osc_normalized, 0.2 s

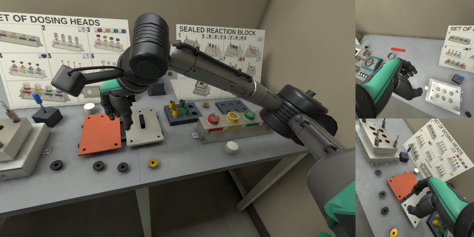R 480 -54 125, -1 0 -100, 93 36 -1, 38, tips 15 20 124, 23 73 125, 7 74 125, -10 40 66, -22 39 60. L 616 380 336, -5 -36 -93, -84 -49 23, 44, tips 15 -17 124, 21 -76 125, 4 -76 125, -12 -76 122, -28 -78 110. Base. Head -26 30. Camera 182 -40 391, 64 -38 -67, -43 -90 10

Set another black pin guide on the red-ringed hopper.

[0.036, 0.258, -0.104, 0.007, 0.008, -0.029, 0.20, 0.000, 0.000, 0.000, 0.000, 0.000, 0.000, 0.000, 0.000, 0.000, 0.000, 0.000, 0.000, 0.000, 0.000, 0.000, 0.000, 0.000, 0.000, 0.000, 0.000, 0.000, 0.09, 0.000, 0.000, 0.000, 0.000, 0.000, 0.000, 0.000, 0.000, 0.000, 0.000, 0.000, 0.000, 0.000, 0.000, 0.000, 0.000, 0.000, 0.000, 0.000, 0.000]
